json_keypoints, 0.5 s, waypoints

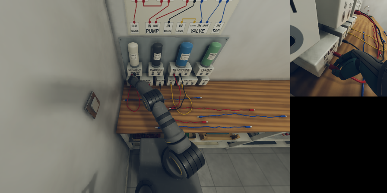R 646 172 884, 50 16 -85, 2 -98 -18, 9, tips 14 30 103, 20 51 105, 5 51 105. Base. Head 0 52. Camera 15 159 1539, 61 0 -79, 0 -100 0
{"arm": {"points": [585.9, 152.9, 986.5, 645.7, 186.1, 886.8, 646.1, 157.9, 881.8], "thumb": [13.9, 29.7, 103.2], "index": [19.8, 50.6, 105.5], "middle": [5.3, 51.3, 105.3]}, "base": [0.0, 0.0, 0.000], "head": [-0.001, 0.909]}

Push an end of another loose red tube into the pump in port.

{"arm": {"points": [595.9, 154.1, 985.7, 655.7, 183.1, 885.3, 656.0, 163.5, 881.8], "thumb": [16.4, 53.5, 92.2], "index": [17.9, 39.7, 101.3], "middle": [4.6, 38.8, 99.3]}, "base": [0.0, -0.1, 0.000]}
